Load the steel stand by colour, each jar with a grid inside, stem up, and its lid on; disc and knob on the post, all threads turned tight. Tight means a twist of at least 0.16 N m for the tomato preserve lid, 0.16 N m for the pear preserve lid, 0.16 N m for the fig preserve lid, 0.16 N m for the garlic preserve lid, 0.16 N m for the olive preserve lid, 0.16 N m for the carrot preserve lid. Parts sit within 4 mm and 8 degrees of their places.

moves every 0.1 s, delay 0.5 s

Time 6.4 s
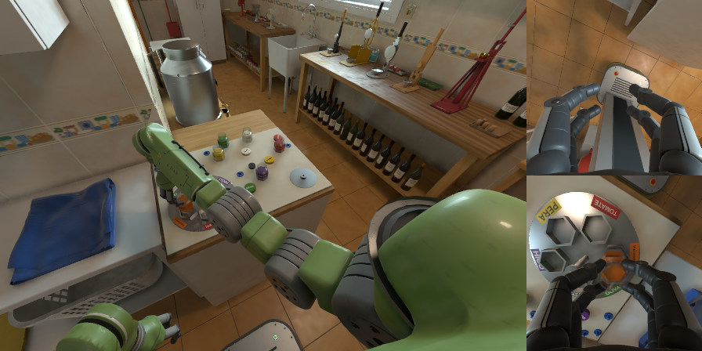C547 R427640360500600500443500418019t519482646i518518646m482518646r482481646e486590312 L436659259500600500567500574040t518528647i518472646m482472646r482528647e466619191

hold
R502500500
R502502500500499500500e500499500
R502505499e500501499
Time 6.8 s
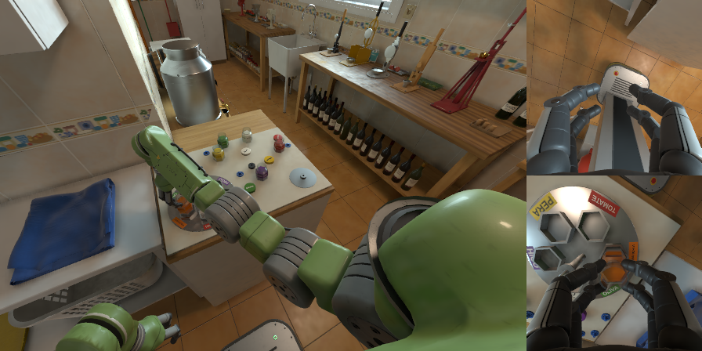C547 R426642360500600500444500417019t519482646i518518646m482518646r482481646e485591312 L436659259500600500567500574040t518528647i518472646m482472646r482528647e466619191

R501507499e501502499
R501509499e501504499
R501509499e501504500
R502510499e501505499
R501509500
R501506500
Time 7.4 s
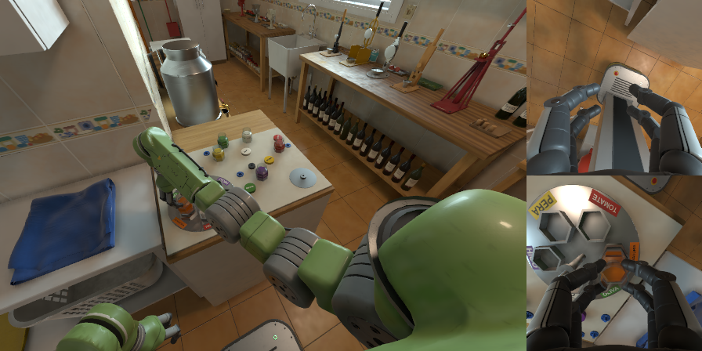C547 R426643361500600500444500417019t519482646i518518646m482518646r482481646e485591312 L436659259500600500567500574040t518528647i518472646m482472646r482528647e466619191

R501503500501499501500
hold
hold
Rt499517492i501473487m501473488r501527487
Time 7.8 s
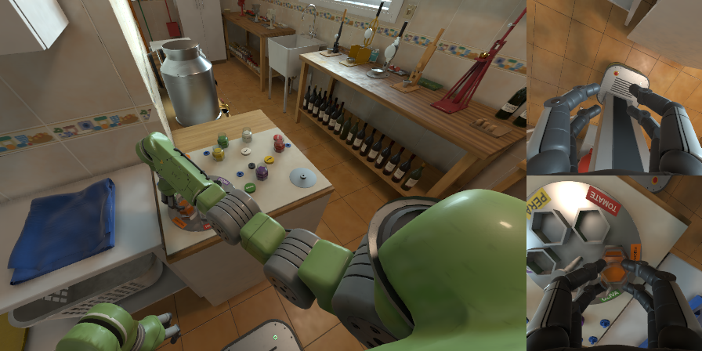C547 R426648361500600500444500417019t519482646i518518646m482518646r482481646e486593312 L436659259500600500567500574040t518528647i518472646m482472646r482528647e466619191

R501499499t500506498i500490497m500490497r500510497
Rt500499500i500501500m500501500r500499500
Rt500499500i500501500m500501500
R502499499t500499500i500501500m500501500r500499500
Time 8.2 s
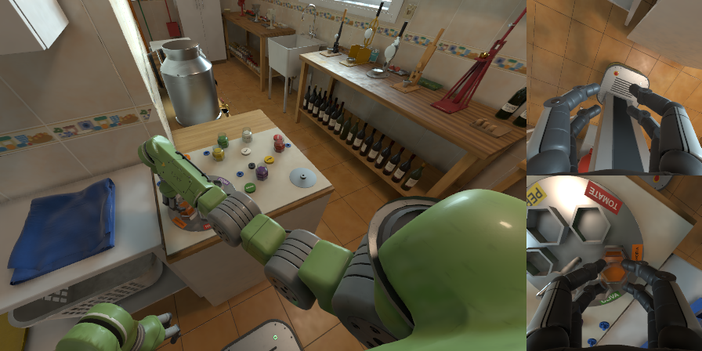C547 R426650361500600500445500417019t519482646i518518646m482518646r482481646e486594312 L436659259500600500567500574040t518528647i518472646m482472646r482528647e466619191

Rt500498500i500501500m500502500r500499500
R502498499t500495500i500506500m500506500r500495500
R501495500t499490500i500510500m500510500r500492500
R501491500t499492500i500510500m500509500r500492500
R501488500t499496500i500505500m500504500r500496500
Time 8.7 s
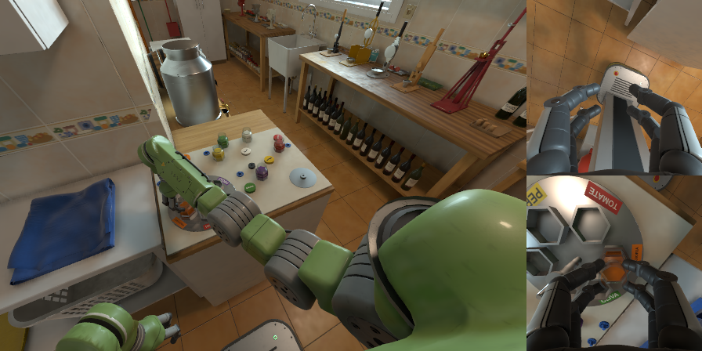C547 R426650361500600500445500417024t519479646i518520646m482520646r482479646e486594312 L436659260500600500567500574040t518528647i518472646m482472646r482528647e466619192

R501485499i500501500
R501483499
R501484499
R501488499
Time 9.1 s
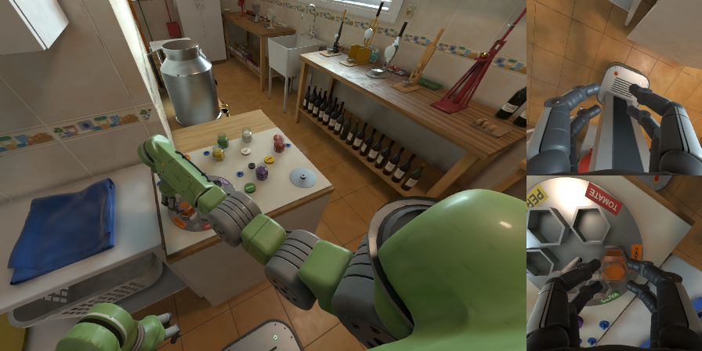C547 R426649361500600500445500417039t519472646i518527647m482527646r482473647e486594312 L436659260500600500567500574040t518528647i518472646m482472646r482528647e466619192

R501494499
hold
R502499500
hold
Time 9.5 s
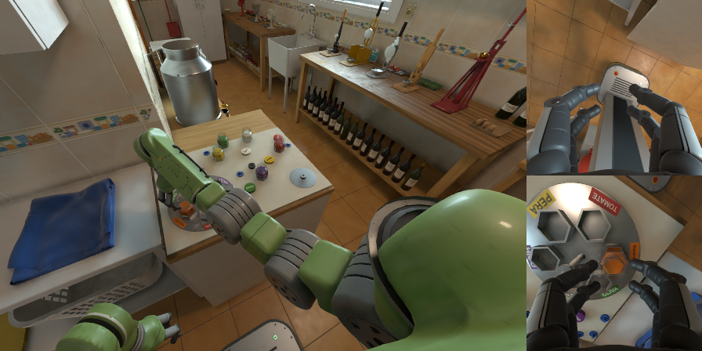C547 R426643361499600501445500417044t518470646i518530647m482530647r482470647e486592312 L436659259500600500567500574040t518528647i518472646m482472646r482528647e466619192

hold
B503501506
B509502517
B515504531
B521506542
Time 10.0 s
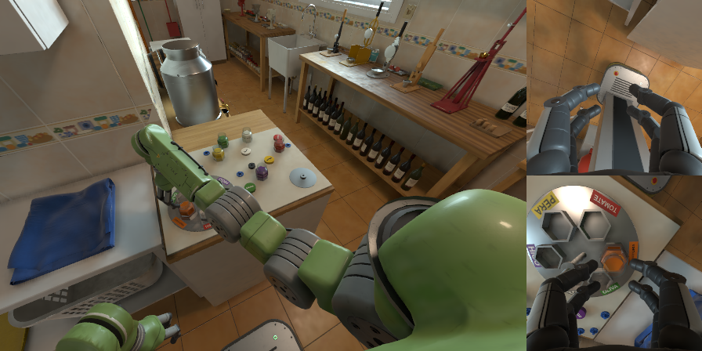C547 R426641361500600500445500417044t518470646i518530647m482530647r482470647e486590312 L436659260500600500567500574040t518528647i518472646m482472646r482528647e466619192

B527508553
B532510562
L499500500 B535511570
B538512576
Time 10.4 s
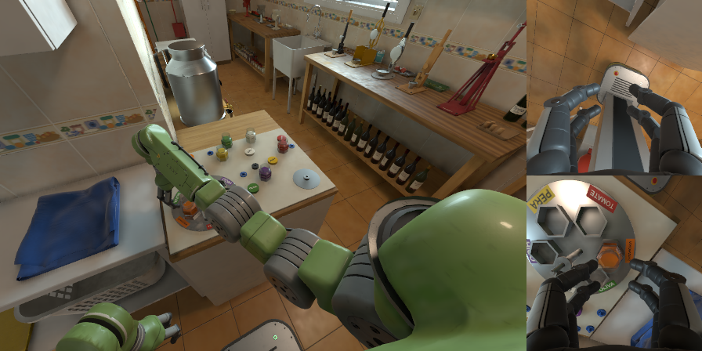C547 R426640361499600501445500417044t518470646i518530647m482530647r482470647e486590313 L435659260499600501567500574040t518528647i518472646m482472646r482528647e465619192

B540513580
B541513582
B540513581
B539513579
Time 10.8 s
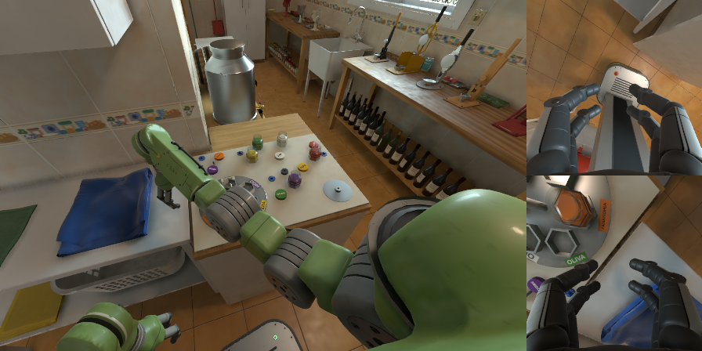C547 R426641361499600500445500417044t518470646i518530647m482530647r482470647e488590311 L436659260500600500567500574040t518528647i518472646m482472646r482528647e465619191

B536512574
R501498498500500500500 L501499498500500500500 B533510567
B529509559
B525507549
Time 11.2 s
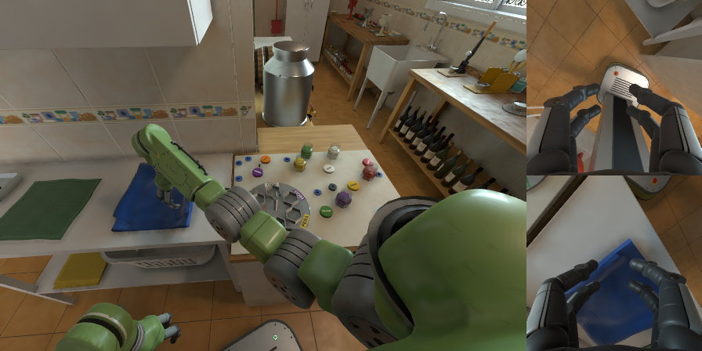C547 R426641361500600500445500417044t518470646i518530647m482530647r482470647e489590311 L436659259500600500567500574040t518528647i518472646m482472646r482528647e466619191

B519505538
B513503526
R503499499 B506502513
hold
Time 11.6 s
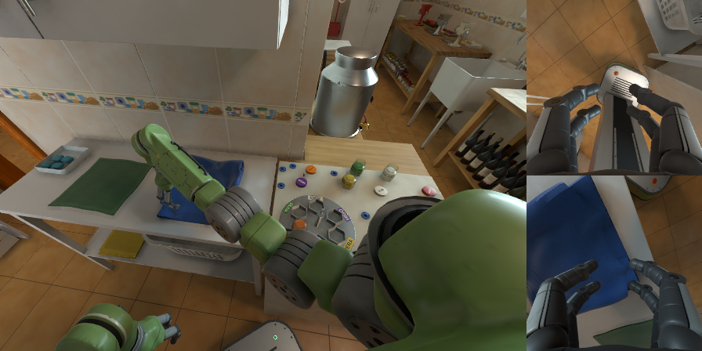C547 R427641360500600500445500417044t518470646i518530647m482530647r482470647e489590310 L436659259500600500567500574040t518528647i518472646m482472646r482528647e467619190

hold
hold
hold
hold
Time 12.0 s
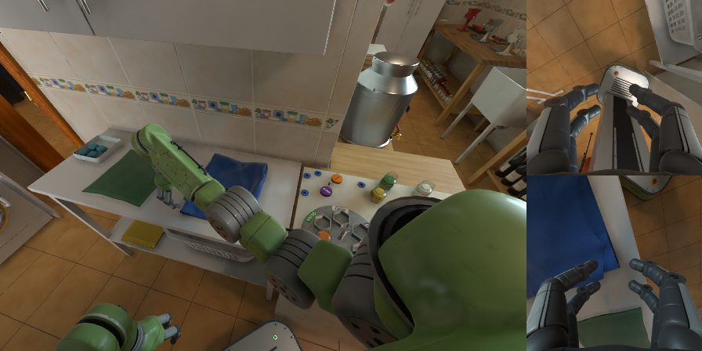C547 R427641360500600500445500417044t518470646i518530647m482530647r482470647e487590311 L437659259500600500567500574040t518528647i518472646m482472646r482528647e467619191

hold
hold
hold
R508499501
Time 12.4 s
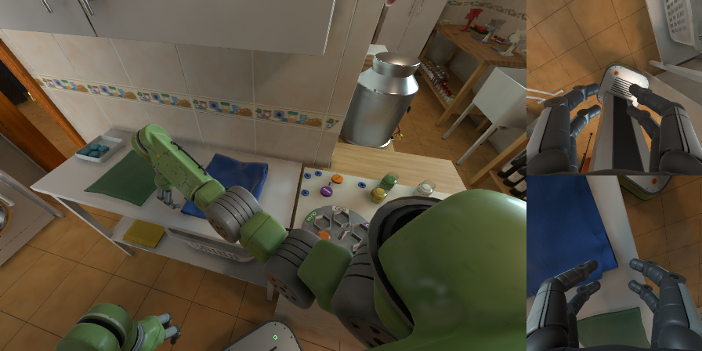C547 R426640361500600500445500417044t518470646i518530647m482530647r482470647e485590312 L436659260500600500567500574040t518528647i518472646m482472646r482528647e465619192

R515501505
R528503511
R539505516
R551506521
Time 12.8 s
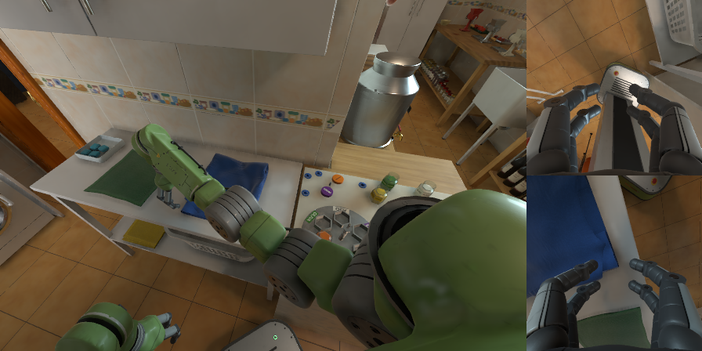C547 R426641361500600500445500417044t518470646i518530647m482530647r482470647e486590312 L436659259500600500567500574040t518528647i518472646m482472646r482528647e466619191

R557507524500499499500
R560507525
R560507525500499500500
R560507525500499500500
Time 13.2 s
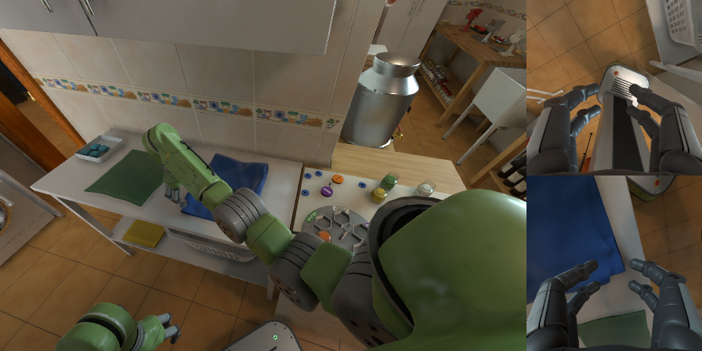C547 R434642364500600500445500417044t518470646i518530647m482530647r482470647e489592313 L436659260500600500567500574040t518528647i518472646m482472646r482528647e466619192

R560507525
R560508525500499499500
R559507524500498499500
R559508524e525499509
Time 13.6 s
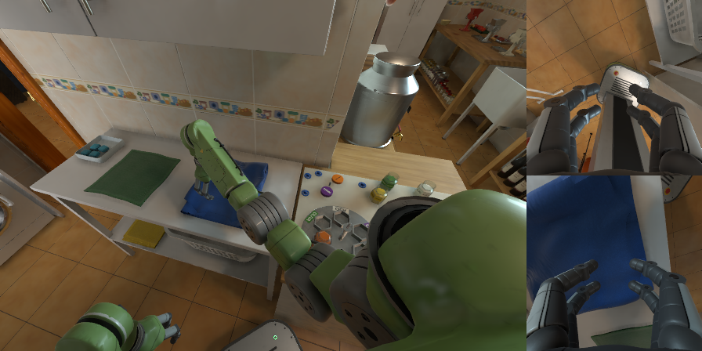C547 R456645374500600500446500416044t518470646i518530647m482530647r482470647e501598314 L436659259500600500567500574040t518528647i518472646m482472646r482528647e465619192

R559507525500499499500e525497511
R559507525500499500500e524498513
R559507524500498500500e524499514
R559507524e524496515
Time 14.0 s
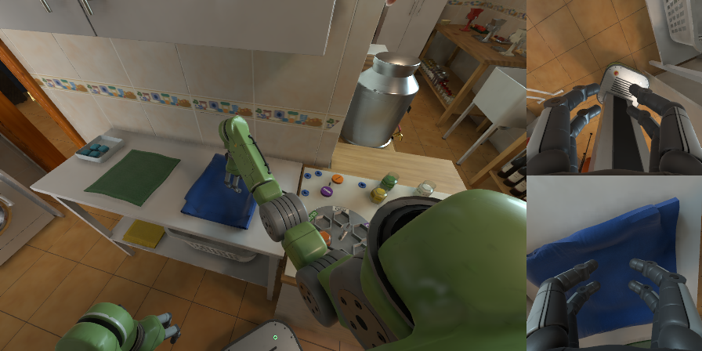C547 R481648385499600500447500415044t518470646i518530647m482530647r482470647e514601317 L436659259500600500567500574040t518528647i518472646m482472646r482528647e465619192

R559506525501499499500e524494517
R559507525501499499500e524492518
R558507524
R555506522501499500500
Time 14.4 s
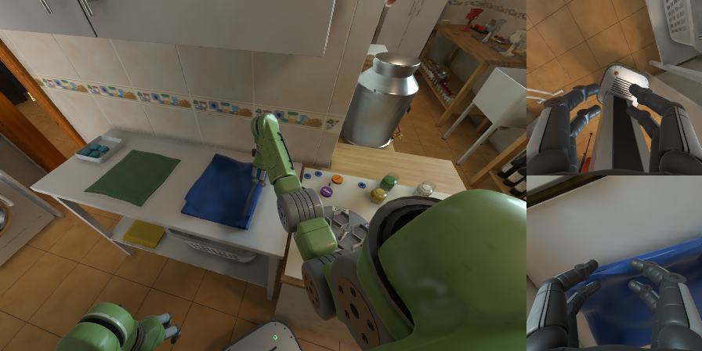C547 R505652395499600499449499414044t518470646i518530647m482530647r482470647e524601321 L436659259500600500567500574040t518528647i518472646m482472646r482528647e465619192

R549505519
R537503515
R526502511501499499500
R516501507
